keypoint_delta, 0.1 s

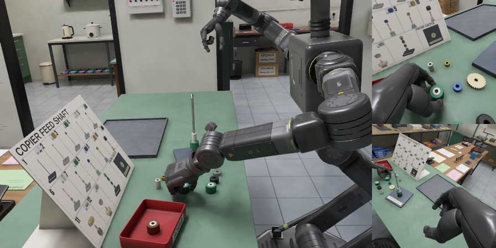R 105 202 1388, 14 91 -40, -95 0 -32, 26, tips 15 18 124, 15 75 125, 6 44 74, -10 40 66, -21 39 59. L -37 520 857, 9 91 41, 98 0 -21, 17, tips 15 -24 124, 15 -69 126, 6 -44 74, -10 -40 67, -22 -39 60. Base. Camera 540, -2 35 94, 100 6 0

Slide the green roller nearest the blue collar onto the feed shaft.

R500500500504500501496500499t500500500i500500500m500500500r500500500l500500500 L500500500485500504516500497t500495499i501506498m500500499r500500498l501500498 B500500500
